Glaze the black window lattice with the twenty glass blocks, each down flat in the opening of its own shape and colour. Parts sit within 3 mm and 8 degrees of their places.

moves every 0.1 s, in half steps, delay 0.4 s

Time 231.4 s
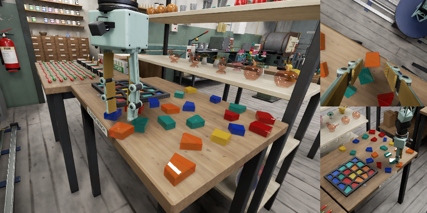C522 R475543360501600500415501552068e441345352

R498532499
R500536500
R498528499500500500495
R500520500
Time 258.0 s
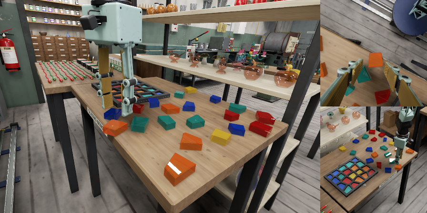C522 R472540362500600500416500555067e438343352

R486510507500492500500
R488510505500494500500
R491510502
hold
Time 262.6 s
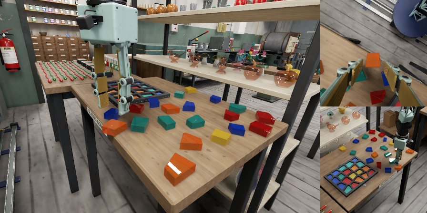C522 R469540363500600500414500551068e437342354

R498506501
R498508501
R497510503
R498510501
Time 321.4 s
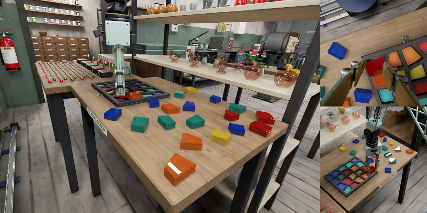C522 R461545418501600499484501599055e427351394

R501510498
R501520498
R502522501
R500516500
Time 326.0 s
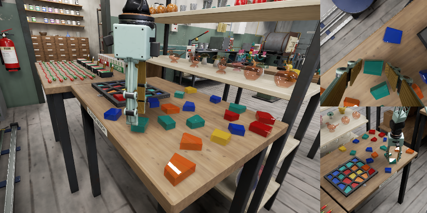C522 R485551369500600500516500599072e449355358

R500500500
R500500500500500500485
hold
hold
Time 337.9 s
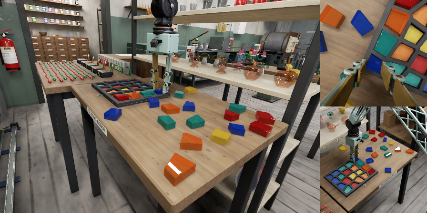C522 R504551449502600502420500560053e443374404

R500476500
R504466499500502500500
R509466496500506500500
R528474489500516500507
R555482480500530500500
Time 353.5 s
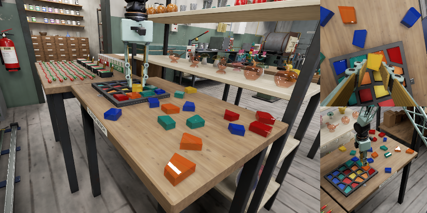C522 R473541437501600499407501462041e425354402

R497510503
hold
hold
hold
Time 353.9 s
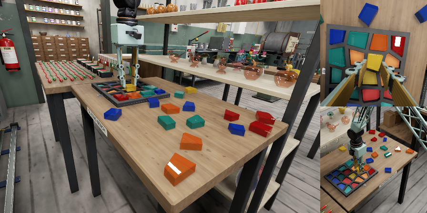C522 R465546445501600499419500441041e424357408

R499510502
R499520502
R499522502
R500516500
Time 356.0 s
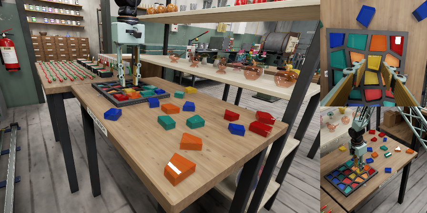C522 R469542442501600500410501456054e425355403

R588500420498596499500
R587502422499596498500
R582500425497592497500
R574502431497584497500
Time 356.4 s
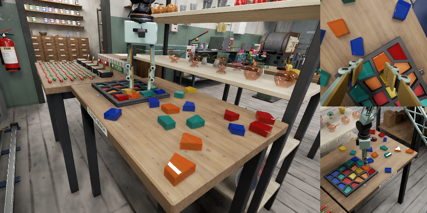C522 R486542426499600501402499522065e436357391

R563506442497570497500
R547508457499552498500
R530508473499534498500
R516508488497518497500
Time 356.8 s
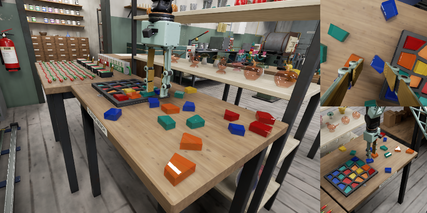C522 R503542409499600501439499579065e445360380

R505504495
R502504501499500498500
R500502500
hold
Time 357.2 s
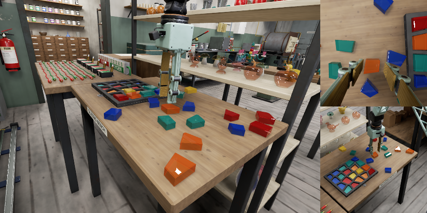C522 R511544402499600501464499593065e450362375

hold
R499514502
R499532502500502500500
R499538502
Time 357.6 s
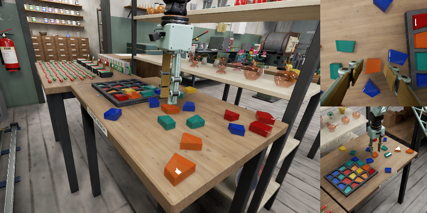C522 R511544402500600500464500593065e450363376

R500530500501500498495
R500518500
R500512500
R498504499500500500500
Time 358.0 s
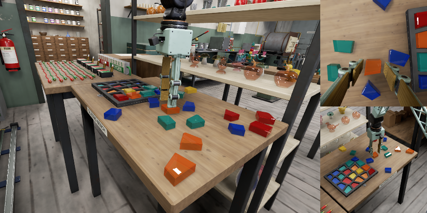C522 R511550403500600500465500594065e452366377

hold
R500500500500500500485
hold
hold
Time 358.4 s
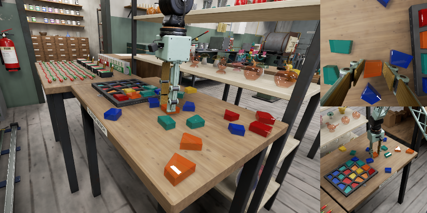C522 R511553403500600500465500594060e453368377

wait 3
R500480500
R499458502
R494446507
R490454516
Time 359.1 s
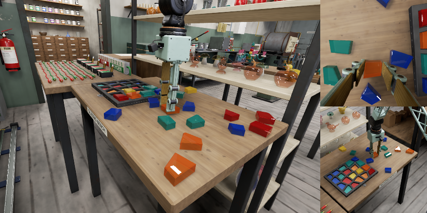C522 R511553403500600500465500594051e453368377

R474468536499496502500
R456478563499494502500
R437490587498494499500
R425498602500492500500
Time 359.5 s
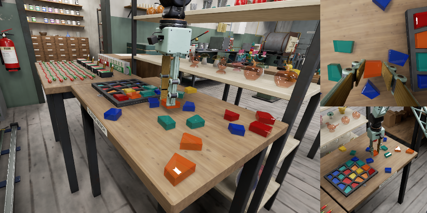C522 R509543404501600500465500594051e448361376

R421502609502492501500
R421500607501492502500
R425504600501492502500
R435510588503494503500
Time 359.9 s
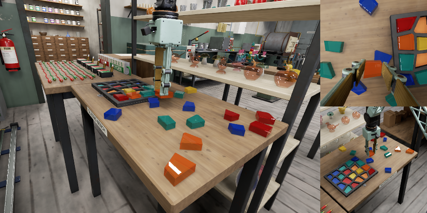C522 R499540418501600499461501592051e440358388

R450516569503494503500
R464520548
R480522528
R493520512504500501500
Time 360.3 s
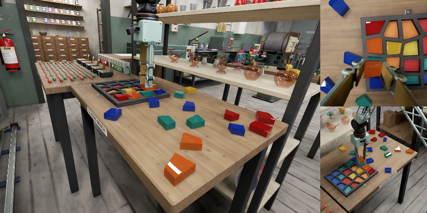C522 R483541441501600498456502590051e430359403

R499510504
hold
hold
hold
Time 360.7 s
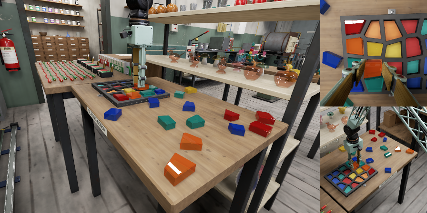C522 R477546450500600499454501589051e428363409

R500510500
R500518500
R502522501
R500514500
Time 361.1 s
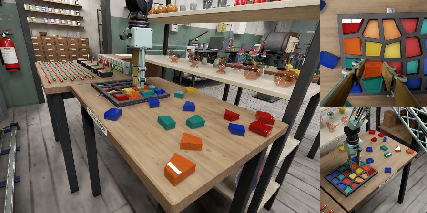C522 R477547451500600500454500589051e429363408

R500506500
R500502500500500500490
hold
hold
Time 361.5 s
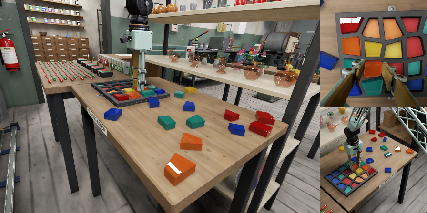C522 R477551451500600500454500589052e430365410

hold
hold
hold
R500500500
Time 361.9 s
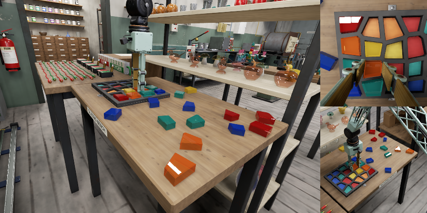C522 R477551451500600500454500589051e430365410

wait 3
R500500500500500500510
R500500500500500500504
R500494500
R500482500
R501470496
R503466490500498500500
R510472478500494500513
R523480452500488500500
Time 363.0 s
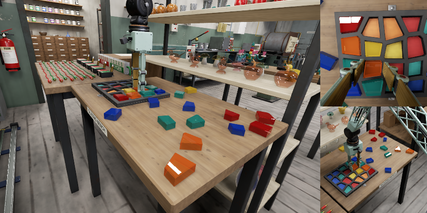C522 R477548451500600500454500589056e430364409

R537488423500482500500
R548496399499478502500
R555498386499476502500
R557500379498474499500
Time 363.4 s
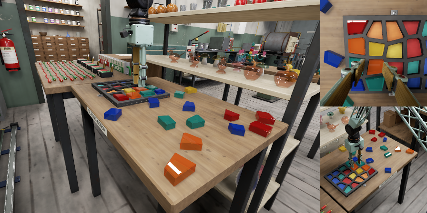C522 R480542443501600500448500585059e429359404

R558500377498474499500
R559500379498474499500
R559500379496474499500
R557500379497474497500
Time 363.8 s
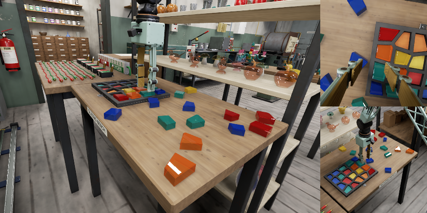C522 R491542418500600501433499574069e438357388

R557500379497474497500
R557500379496474499500
R559500379496474499500
R559500379496474499500
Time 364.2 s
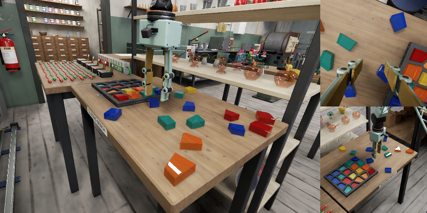C522 R504542392500600502419499559069e446357371

R556500383497474497500
R551502394497476497500
R545506409497480497500
R533510430494484498500
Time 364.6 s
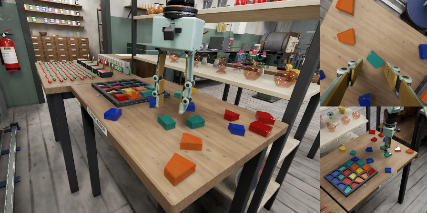C522 R516542366499600502409498542069e453358353

R523510452494490498500
R513508476497496497500
R506506491
hold
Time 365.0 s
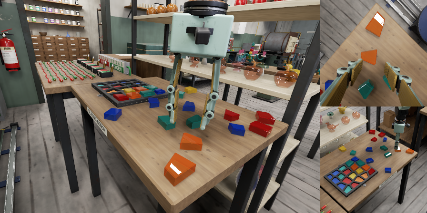C522 R524543349499600502404499529069e458361340

hold
hold
R500500500
R500506500
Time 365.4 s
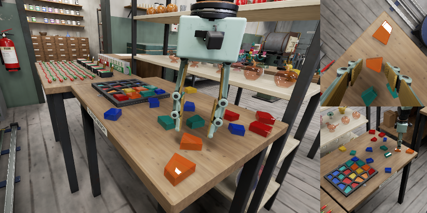C522 R526544346500600501404500528069e460362338

R498520499500498500500
R500532500
R501536498
R500528500500500500495
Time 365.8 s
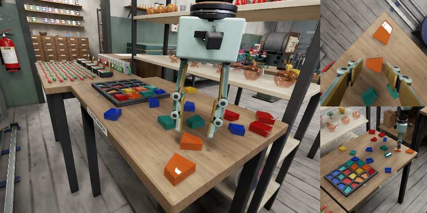C522 R525545346500600500404500528069e460362338

R500516500
R500508500
R500504500
hold
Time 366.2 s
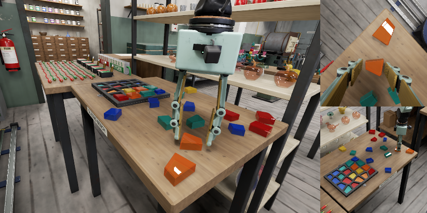C522 R525552345500600500404500527065e463367338

hold
R500500500500500500485
hold
hold
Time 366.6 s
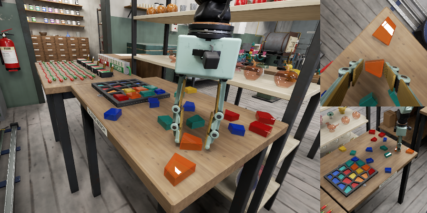C522 R525553345500600500404500527064e464368339

hold
hold
hold
hold
R500500500500500500490
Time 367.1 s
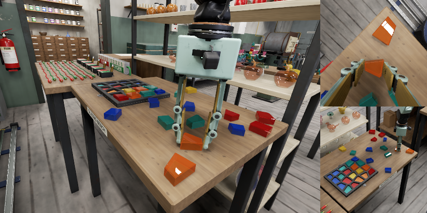C522 R525553345500600500404500527055e464368339

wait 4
R500478500
R500458500
R495448505500504500500
R488454513500510500500
R470466535499526502500
R454478556499544502500
R441492573498556501500
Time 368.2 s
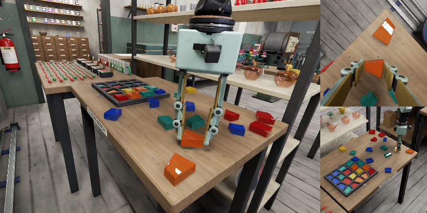C522 R525547345500600500404500527055e460363338

R433498581499560502500
R430498585502564501500
R430500585504566501500
R430500585503566503500
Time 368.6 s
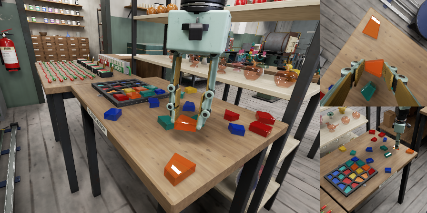C522 R518541355501600500413501550055e454356346

R430500583503564505500
R433498581503562503500
R433500581503562503500
R430500583503564503500
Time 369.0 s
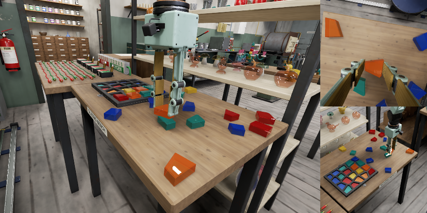C522 R503541373502600499447502585055e446352359

R433500581501562502500
R433498581501562502500
R433500581503564503500
R433500581504562501500
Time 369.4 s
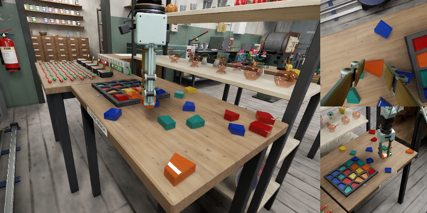C522 R487541393501600499497501600055e439350372

R433500581504562501500
R433502581503562503500
R433506581503562503500
R436512576503558503500
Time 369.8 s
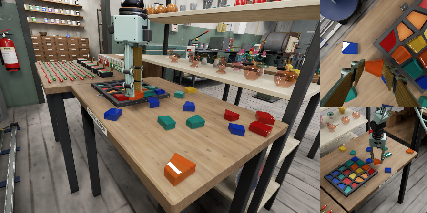C522 R472541411501600499543501590055e430349386

R448518561503548503500
R466522543503534503500
R481522524503518503500
R493518511502508501500
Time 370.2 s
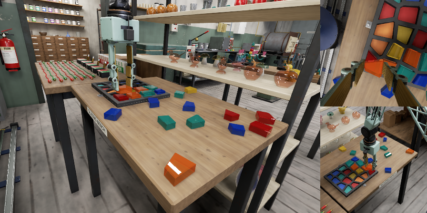C522 R460542426501600499575500566055e421349399

R499510502
hold
hold
R500508500
